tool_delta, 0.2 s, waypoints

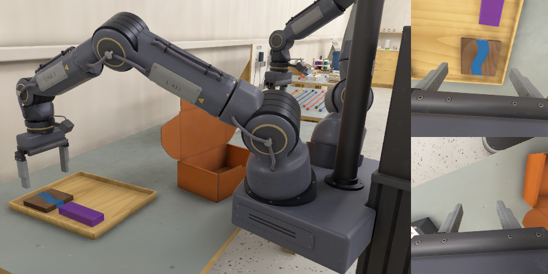R 259 250 1239, 0 100 0, -67 0 -74, 60. L -411 375 859, 0 100 0, -46 0 -89, 110. Base. Camera 462, 1 29 96, 100 -2 0

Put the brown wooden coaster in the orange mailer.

R500500500 L501500533500500500493 B500500500
